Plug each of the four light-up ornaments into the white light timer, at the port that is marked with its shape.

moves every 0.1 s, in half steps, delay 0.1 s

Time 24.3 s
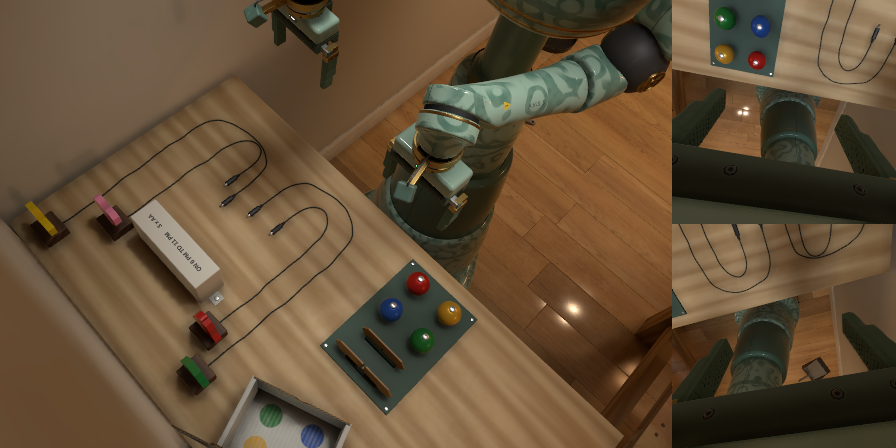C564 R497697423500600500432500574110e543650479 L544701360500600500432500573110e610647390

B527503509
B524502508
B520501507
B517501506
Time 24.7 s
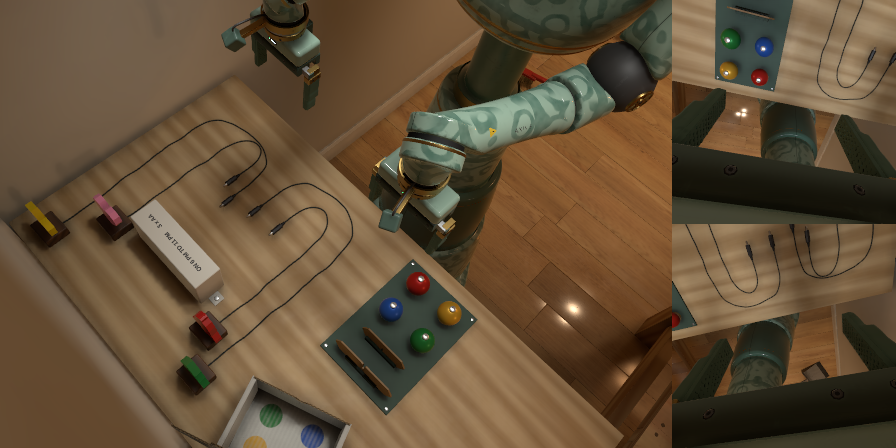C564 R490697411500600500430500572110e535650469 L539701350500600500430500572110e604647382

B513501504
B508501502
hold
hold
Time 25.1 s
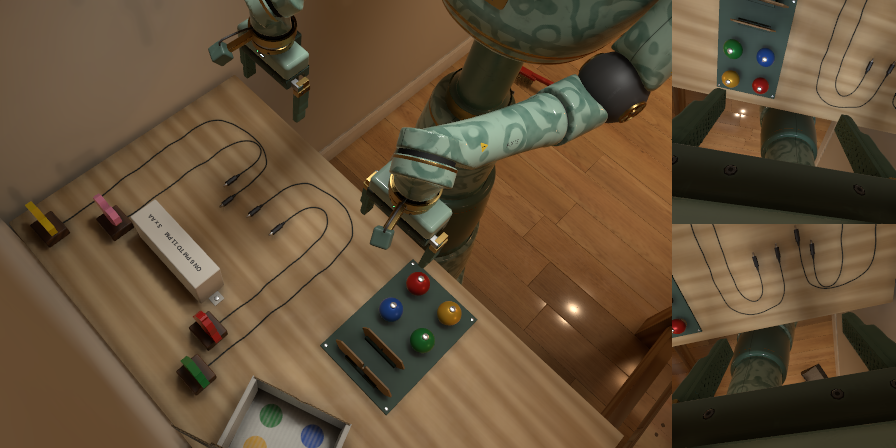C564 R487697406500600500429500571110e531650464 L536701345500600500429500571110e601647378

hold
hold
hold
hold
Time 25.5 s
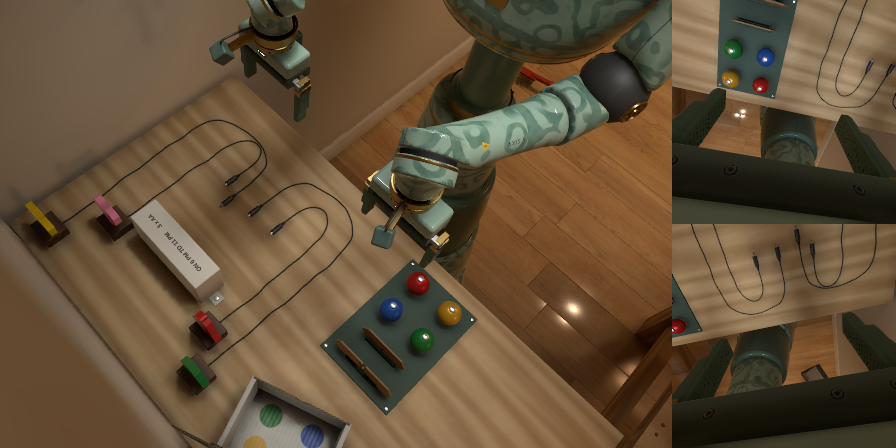C564 R487697406500600500429500571110e531650464 L536701345500600500429500571110e601647377

hold
hold
R498498501498500501460 L500496500
R481498496494500506460 L498484497496500505500
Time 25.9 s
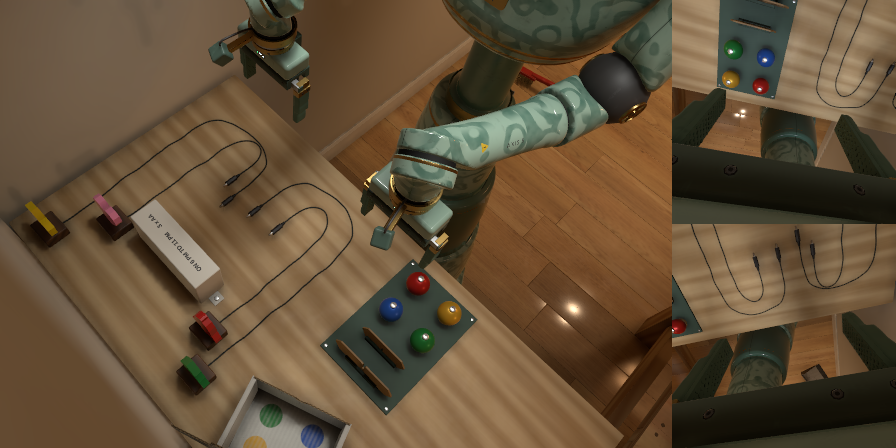C564 R487697406500600500429500571110e531650464 L536701345500600500429500571110e601647377

R461498492489500509460 L492470491491500508500
R442498489484498516460 L488456489486500512500
R429498488480498521460 L486446486486500514500
R422496485477498523487 L484440484485500517500
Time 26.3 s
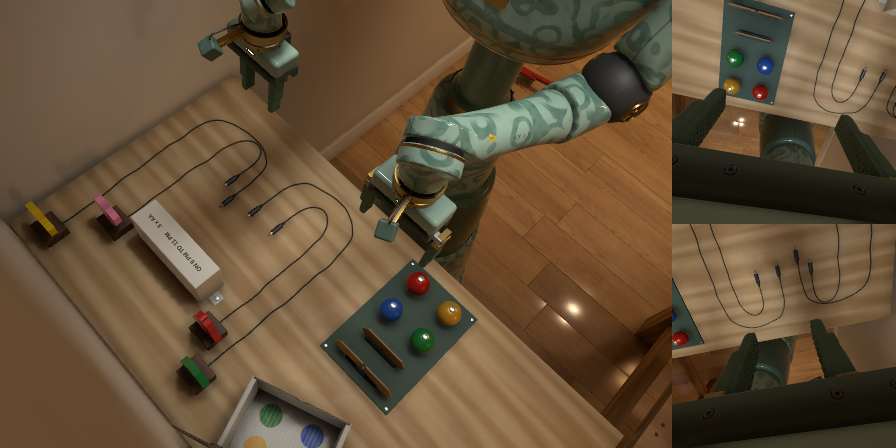C564 R480697404493600493429500571036e526650467 L535695343495600494429500571110e602648378

R424494484476500521500 L486442483484500516500
R438494486481500518500 L488452486485500513500
R456496491486500514500 L491466489489500509500
R477498494 L496482493
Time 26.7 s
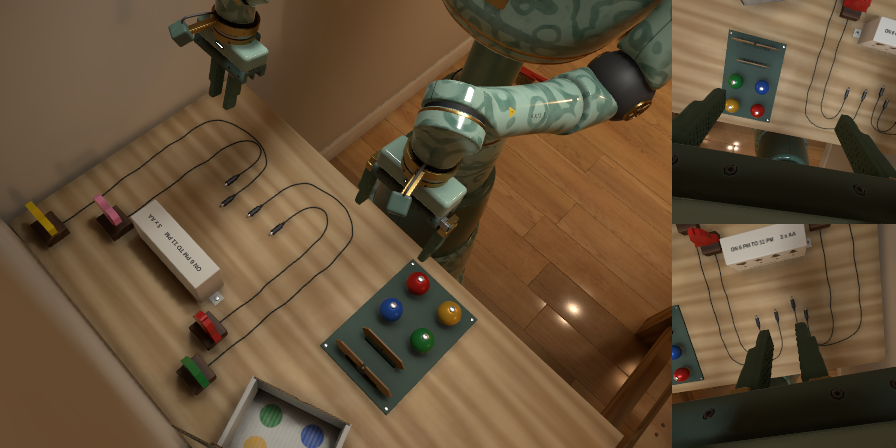C564 R465696402479595479429500570023e518649473 L531684340484597484429500571110e604648379

R492498498 L499494498499500503500
hold
hold
hold
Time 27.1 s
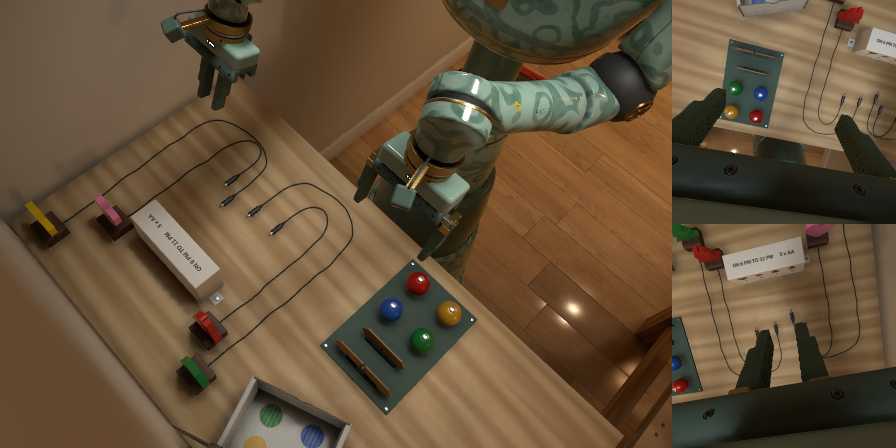C564 R462696401476594476429500570023e517648474 L531682339481596482429500571110e604648379

hold
R501502502
R501508502e499508503 L500506500e502508496
R500516500e501518502 L500516500e502518496
R500526500e503530498 L500528500e501528497
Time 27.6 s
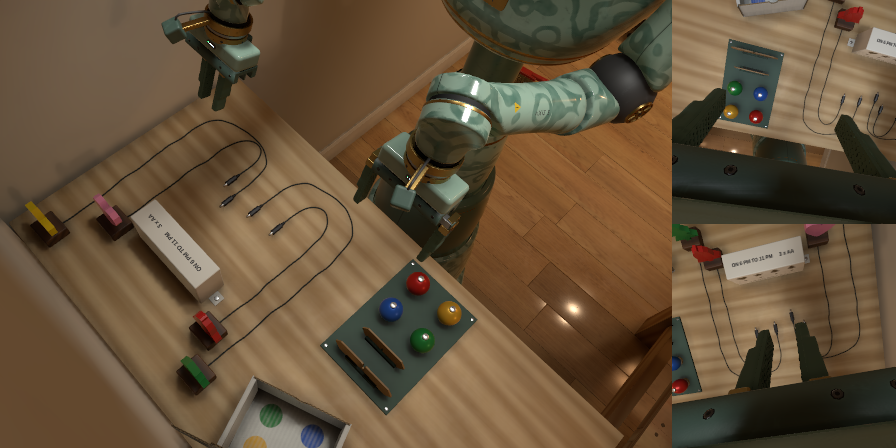C564 R462697401476594476429500570023e517649474 L531683339481596482429500571110e605649379

R500534500e503538498 L500534500e500536500
R500542500e504544499 L501542502e500542500
R500550500e504544499 L501548502e503544501
R500554500e504544499 L500554500e505544497
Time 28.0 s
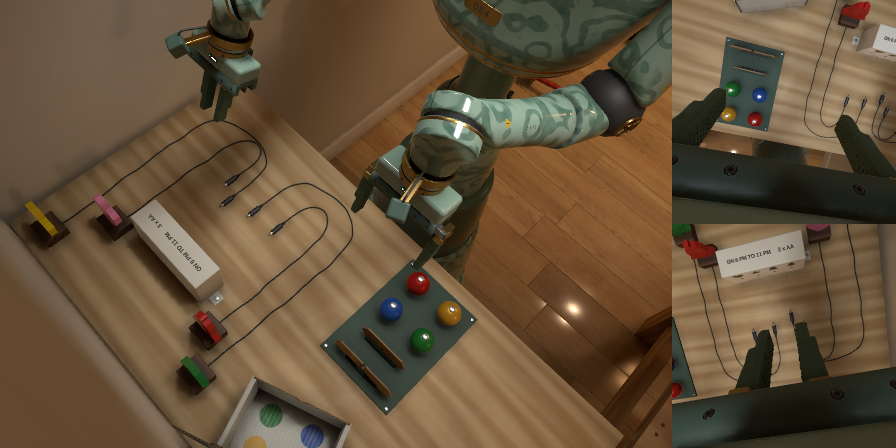C564 R462705401476594476429500570023e517656473 L531691340481597482429500571110e605656378

R501548502e504544499 L502550499e503544498
R501540502e504544499 L502542499e500544500
R500540500e503544501 L501540502e498544501
R500542500e502544499 L501542502e500544500
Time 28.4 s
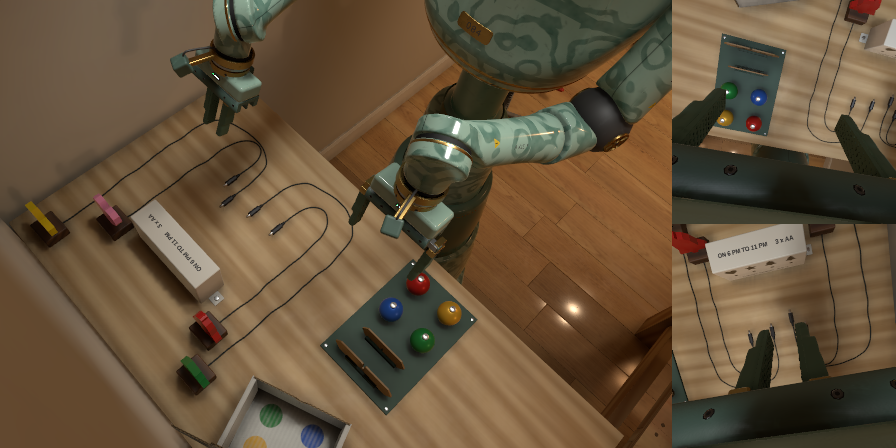C564 R462715401476594476429500570023e518665473 L531701339481597482429500571110e605665378

R500544500e502544499 L500544500e500544500
R500544500e504544499 L500544500e500542500
R502542499e504544499 L500542500e500542500
R503540501e503544501 L500538500e498542501
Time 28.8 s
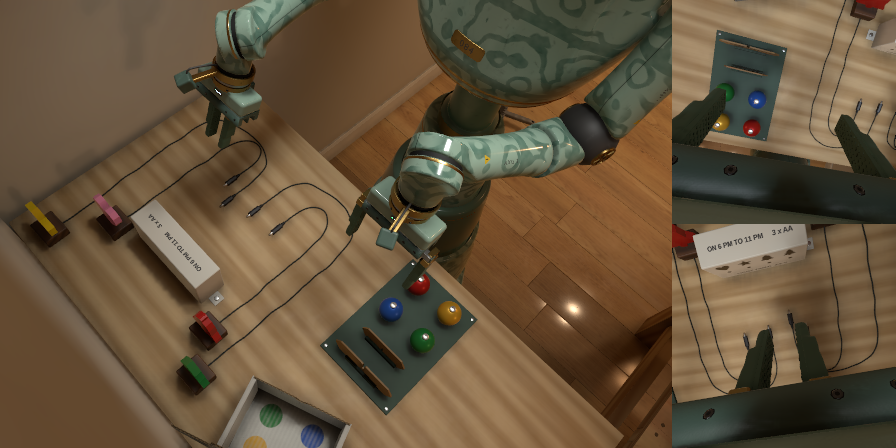C564 R462726401476594476429500570023e519677473 L531712340481597482429500571110e605677378

R501542502e503544501 L500540500e500544500
R500542500e502544499 L500542500e500544500
R500544500e502544499 L501544502e500544500
R500540500e502544499 L500542500e500544500
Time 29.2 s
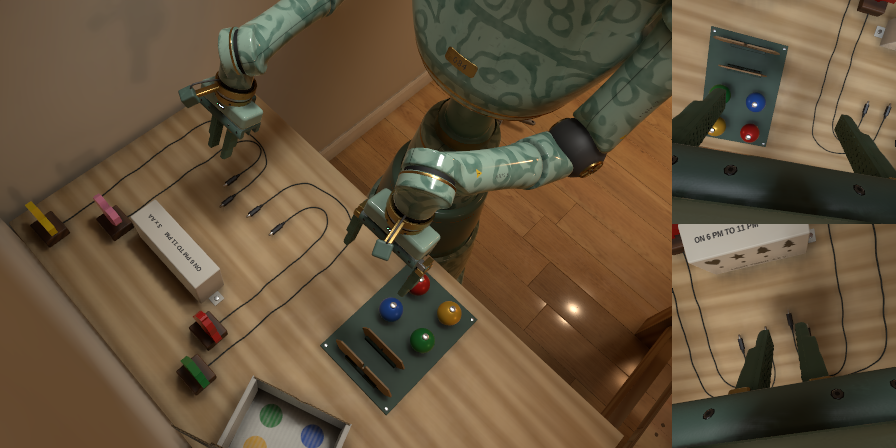C564 R462734401476594476429500570023e519684473 L531719339481597482429500571110e605683378

R500542500e503544498 L500542500e500544500
R500542500e503544498 L502542499e500544500
R500544500e502544499 L503542501e500544500
R501542502e503544501 L501542502e500544500
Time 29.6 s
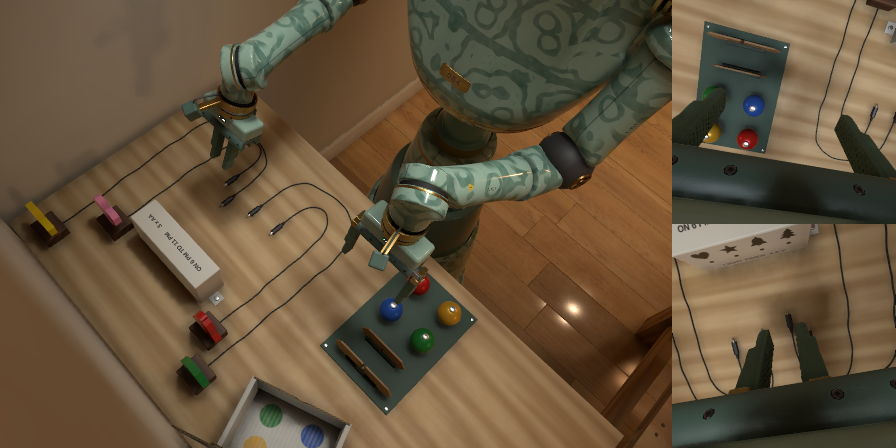C564 R462743401476594476429500570023e519693472 L531728339481597482429500571110e605693378

R501540502e502544499 L500542500e498544501
R500540500e503544498 L500542500e498544501
R500542500e503544498 L500544500e500544500
R500540500e503544498 L500540500e500544500
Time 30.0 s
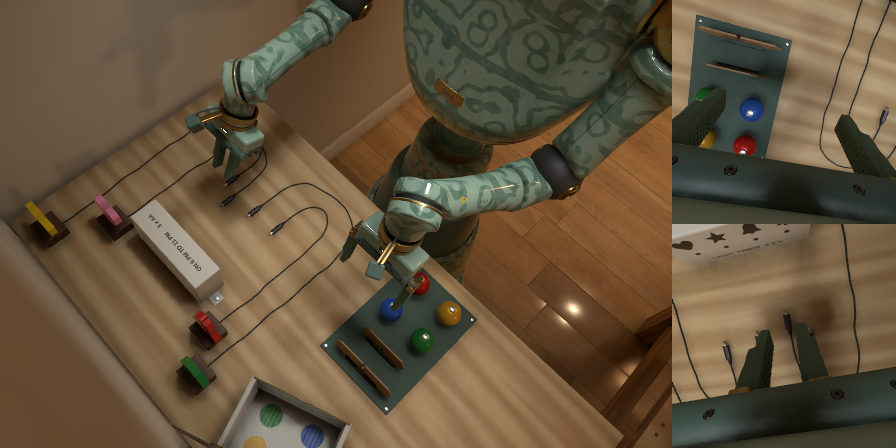C564 R462752401476594476429500570023e520702472 L531737339481597482429500571110e605702378

R502542499e503544498 L500542500e499544498
R502540499e503544498 L500540500e498544501
R500536500e505544497 L501534502e497544502
R500526500e504542495 L501524502e495540503
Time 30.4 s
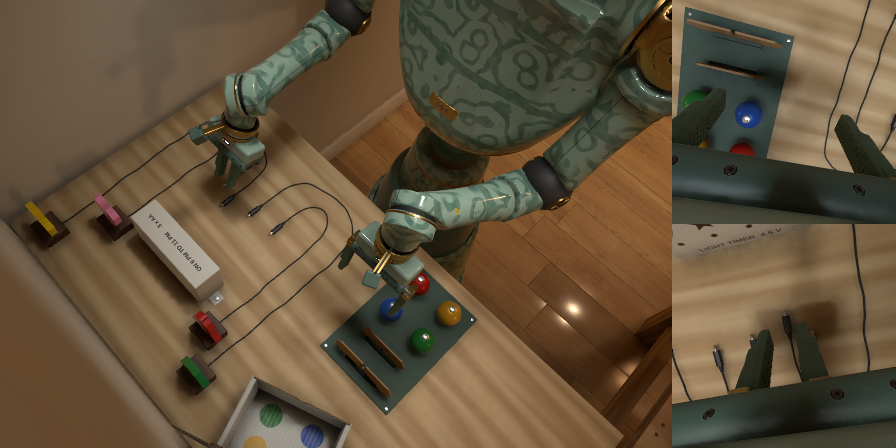C564 R462760401476594476429500570023e520712471 L531746339481597482429500571110e605711378

R500514500e505528497 L500516500e495526503
R500506500e503512498 Le498510501
Re502500499
hold
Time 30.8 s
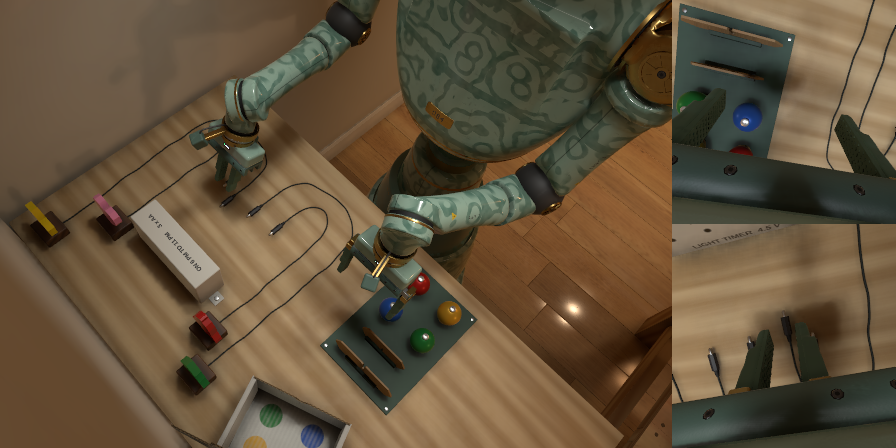C564 R462763401476594475429500570023e521718470 L531749339481596482429500571110e604717379

hold
R500500500
R500502500
R500524500502500499500
R499552498504498495500
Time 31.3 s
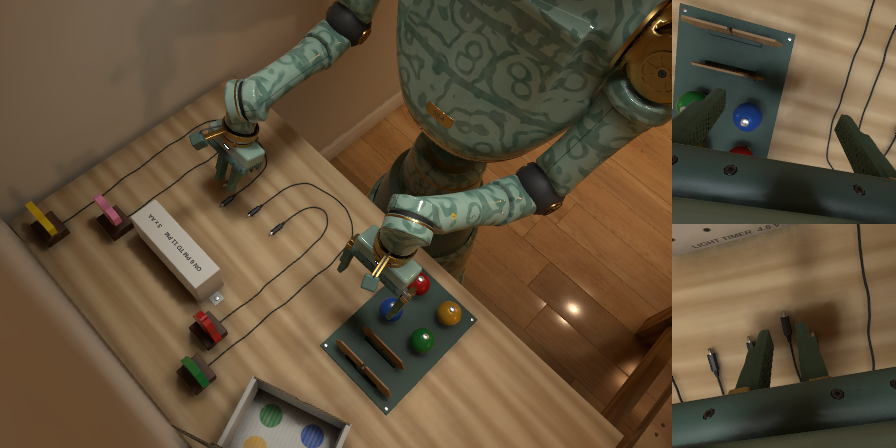C564 R462764401476594476429500570023e521718470 L531749339481597482429500571110e604717379

R499568498507498493500
R500570500507500493500
R502556499507500496500
R503538501503500498500
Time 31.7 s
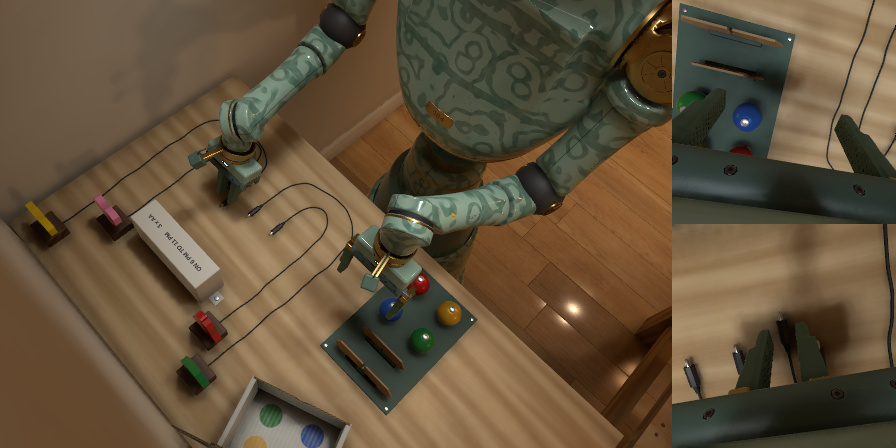C564 R461778400481596480428500570023e518717468 L531749339481597482429500571110e604717379

R503518501502500499500
R501506502
hold
hold
R500502500500500500476
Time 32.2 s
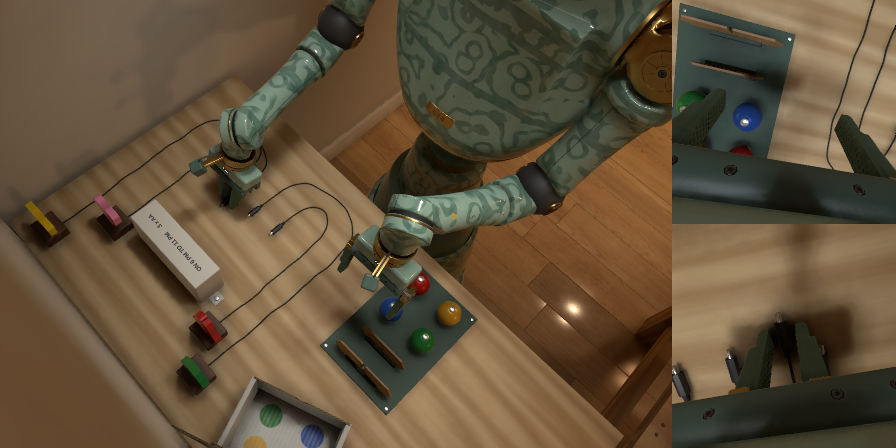C564 R462781400482597481428500570023e517716466 L531749339481597482429500571110e604717379

hold
hold
hold
R499492498
R502472492
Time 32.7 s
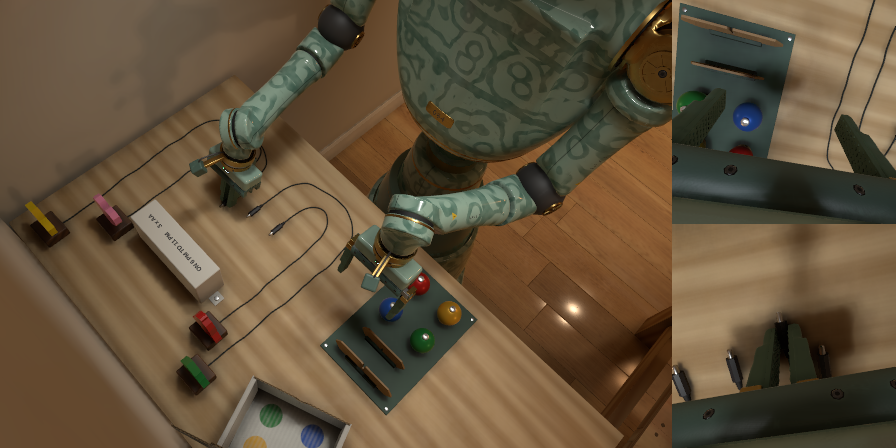C564 R462781400482597481428500570010e517716466 L531749339481597482429500571110e604717379

R504456471
R506454438498502501500
R501464408
R486482394
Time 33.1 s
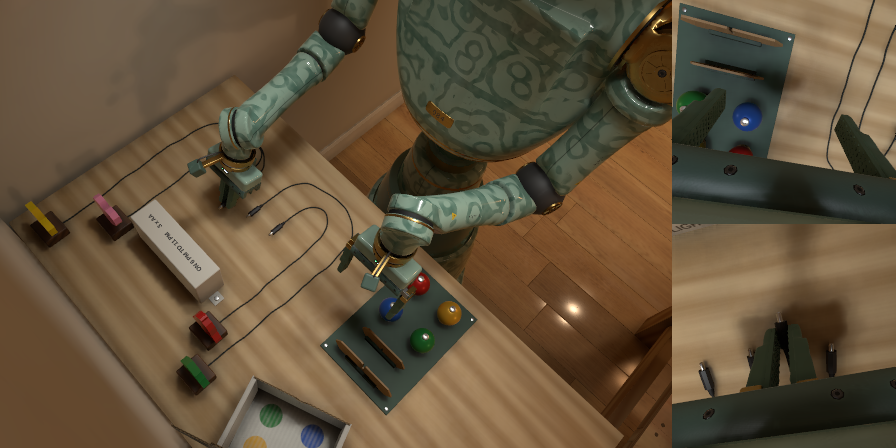C564 R462774394481596481429500570010e518716461 L531749340481596482429500571110e604717379

R475498406500502500500
R470502434
R476502461
R487500485
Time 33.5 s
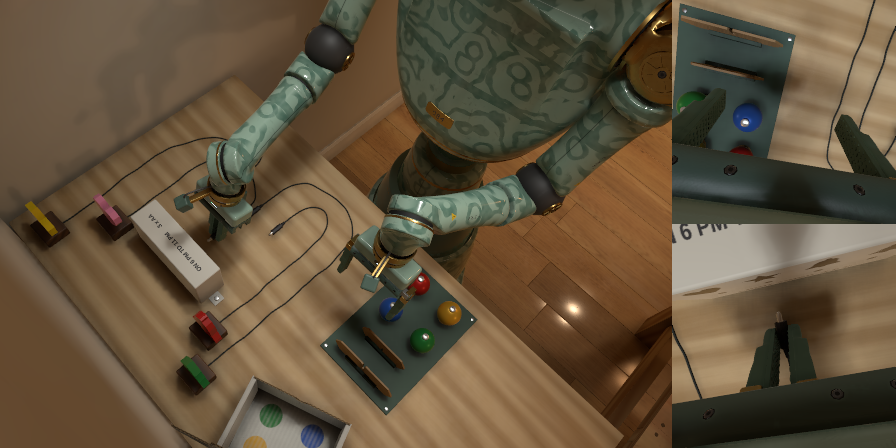C564 R458772375481596482430500571010e510709444 L531749339481597482429500571110e604717379

R498500497498500501500
hold
hold
R495500496
